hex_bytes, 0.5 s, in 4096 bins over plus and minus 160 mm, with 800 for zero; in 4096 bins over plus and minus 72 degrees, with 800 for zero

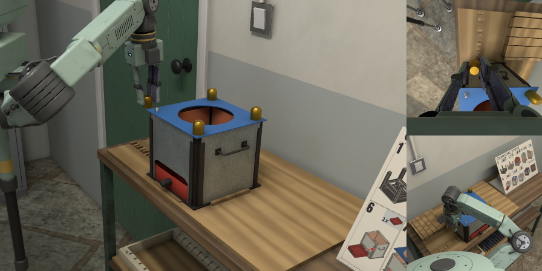R -133 390 1178, 4 100 6, 77 -7 64, 25. Base. Camera 600, 1 39 92, 100 -4 0

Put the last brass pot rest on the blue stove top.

5287CB59E8167F95FAFDE800800800
